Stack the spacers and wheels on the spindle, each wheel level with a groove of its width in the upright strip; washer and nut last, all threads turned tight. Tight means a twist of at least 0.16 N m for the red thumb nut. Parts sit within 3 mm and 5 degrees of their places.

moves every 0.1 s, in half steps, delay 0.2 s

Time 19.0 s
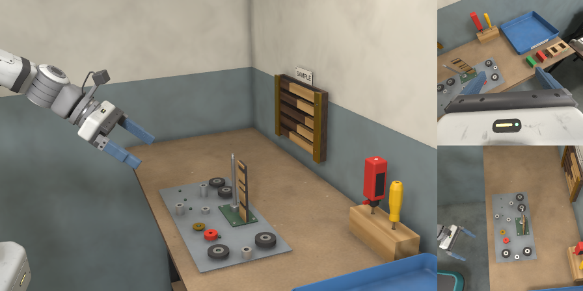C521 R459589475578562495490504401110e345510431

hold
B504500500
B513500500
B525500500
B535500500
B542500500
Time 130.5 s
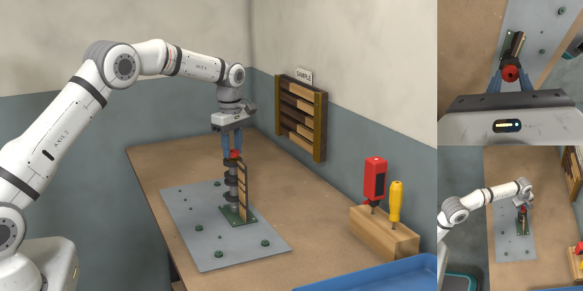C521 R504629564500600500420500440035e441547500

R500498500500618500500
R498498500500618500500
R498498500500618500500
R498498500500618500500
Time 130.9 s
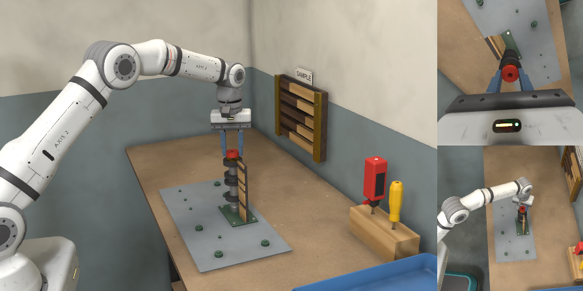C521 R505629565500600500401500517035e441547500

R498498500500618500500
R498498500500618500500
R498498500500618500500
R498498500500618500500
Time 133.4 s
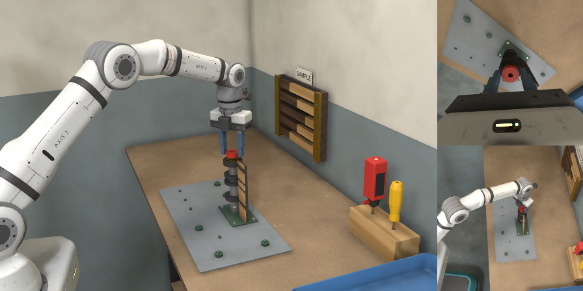C521 R504629565500600500586500448044e441548500

R500500500500388500500
R500500500500388500500
R500500500500388500500
R500498500500388500500
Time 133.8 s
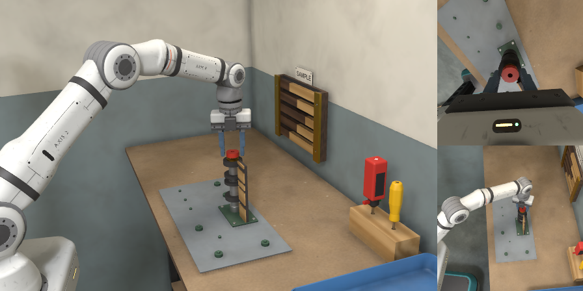C521 R505629564500600500600500494044e441548500

R498500500500386500500
R498500500500386500500
R500500498500388500500
R500498500500388500500
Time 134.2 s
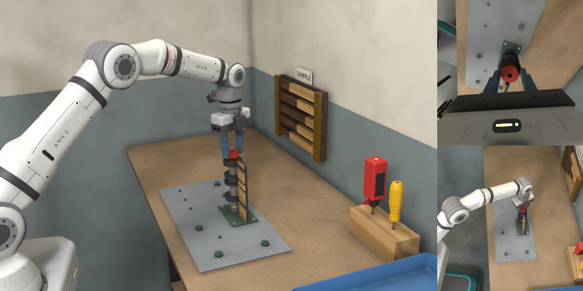C521 R505629565500600500568500573044e441547500

R500498500500388500500
R500500500500388500500
R500500500500388500500
R500500500500388500500
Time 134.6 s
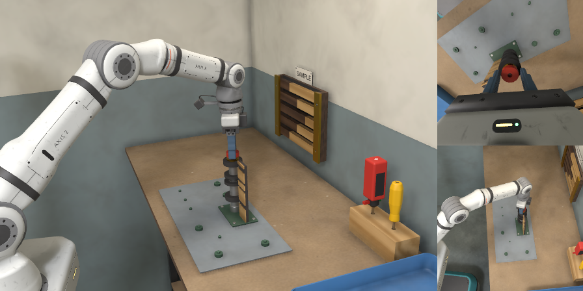C521 R504629564500600500496500600044e441547500

R500498500500386500500
R500500500498410500500
R500500498498452500500
R498500500
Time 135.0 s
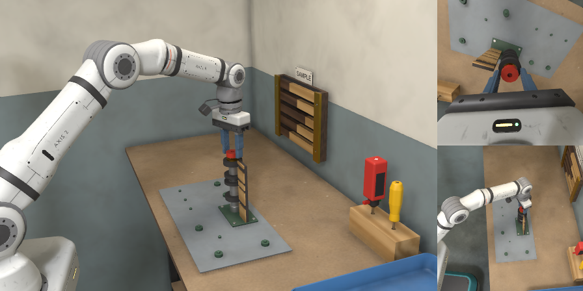C521 R505629565500600501427500568044e441547500

hold
hold
R500500500500500500494
hold
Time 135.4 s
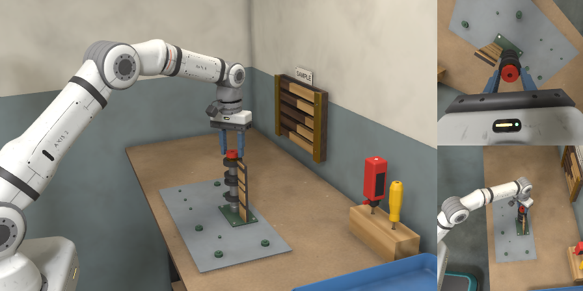C521 R504629564500600500414500551044e441547500

R500500500500500500494
R500500500500502500494
hold
R500500500502500500494
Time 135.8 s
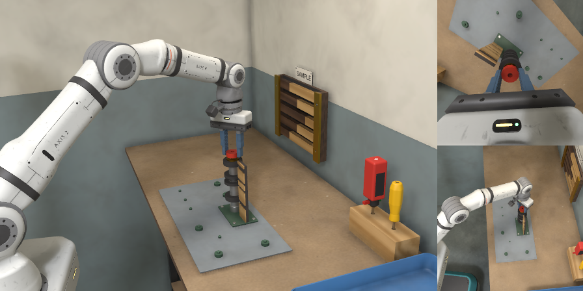C521 R505629564500600500414500551037e441547500

R500500500502500500494
R500500500500500500500
R500500500500508500500
R500500500500544500500
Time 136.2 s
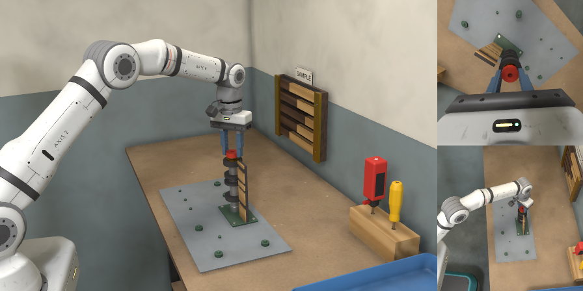C521 R505629564500600500414500551036e441547500

R500500500500586500500
R500500500500612500500
R500500500500616500500
R500500500500616500500
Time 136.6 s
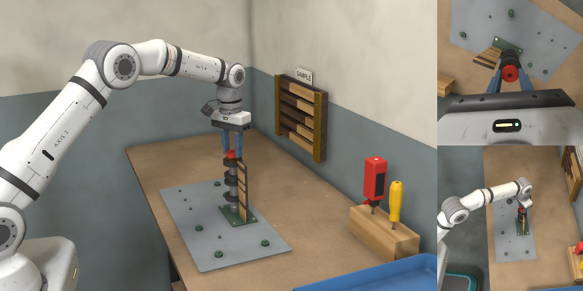C521 R505629564500600500433500574036e441547500

R500500500500616500500
R500500500500618500500
R500500500500618500500
R500500500500618500500
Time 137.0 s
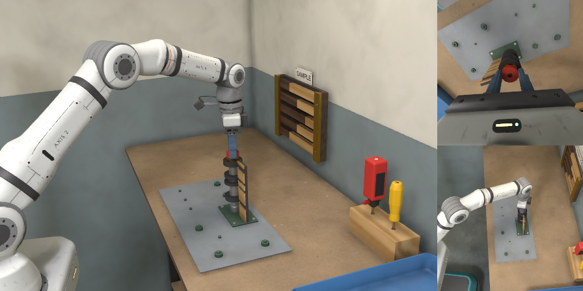C521 R505629564500600500507500600036e441547500

R500500500500614500500
R500500498500600500500
R500500498500584500500
R500500500500566500504
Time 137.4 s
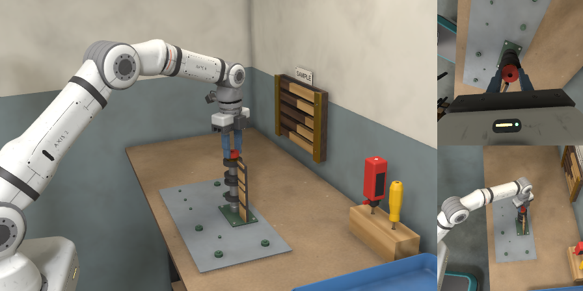C521 R505629564500600500577500564036e441547500

R500500500500550500500
R500500500500534500500
R500500500500524500500
hold
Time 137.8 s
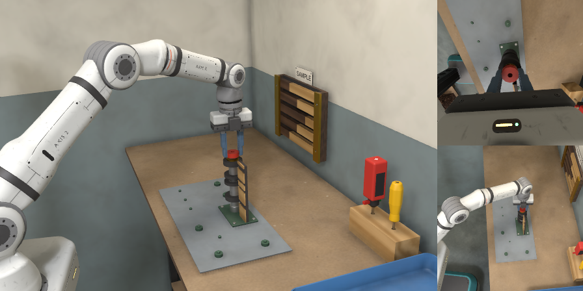C521 R505629564500600500598500521034e441548500

hold
R500500500500506500500
hold
hold
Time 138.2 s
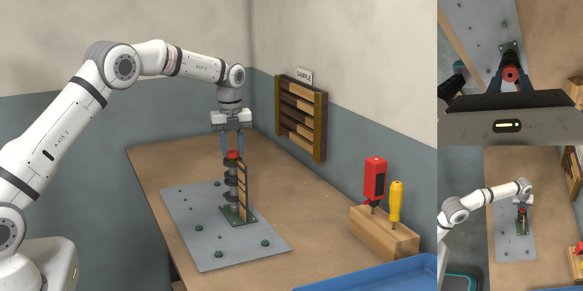C521 R505629564500600500599500512035e441548500

R500500500500504500525
hold
hold
hold
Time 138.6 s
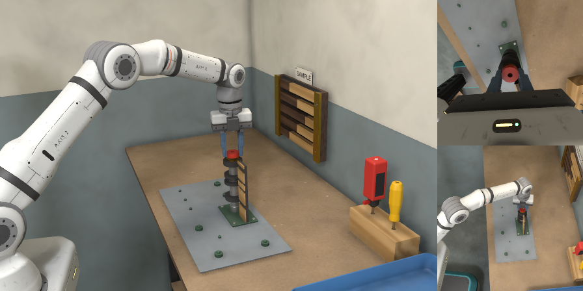C521 R505629564500600500599500512038e441548500

hold
hold
R498486498
R498464498
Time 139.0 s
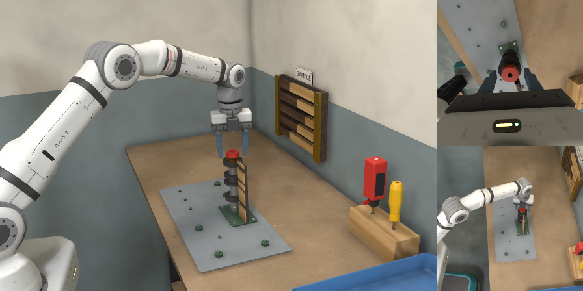C521 R505629564500600500599500510060e441548500

R491440491
R475424478
R458424461
R443436448
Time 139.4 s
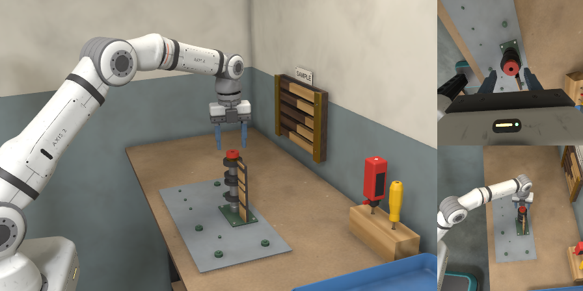C521 R503621563500600500599500510060e440545499

R441456446
R449468453
R460478463
R473484476
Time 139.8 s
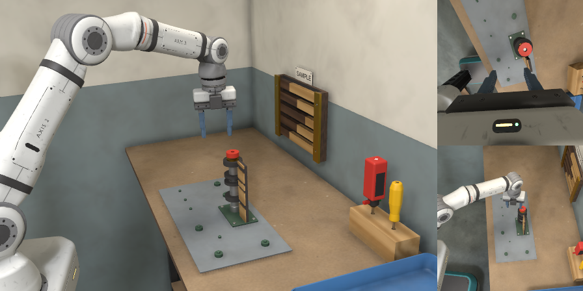C521 R493610554500600500599500510060e430532490

R485492487
hold
hold
R500498500
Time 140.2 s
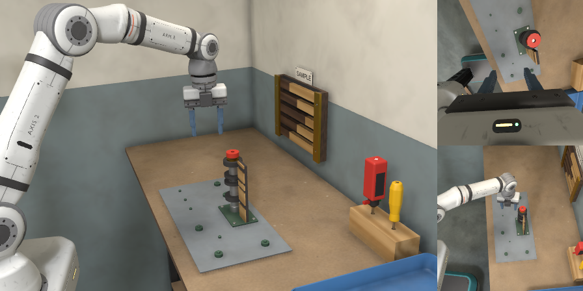C521 R488607549500600500599500510060e425526484

hold
hold
R500500500
hold
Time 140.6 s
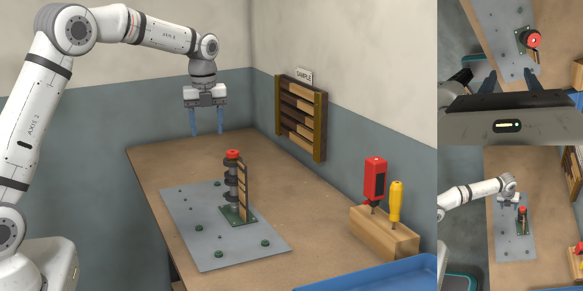C521 R488607549500600500599500510060e425526484

hold
hold
hold
hold
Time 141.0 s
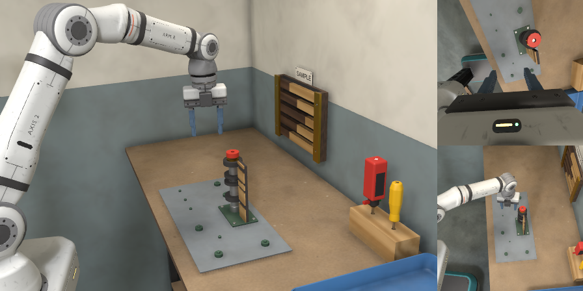C521 R488607549500600500599500510060e425526484

done
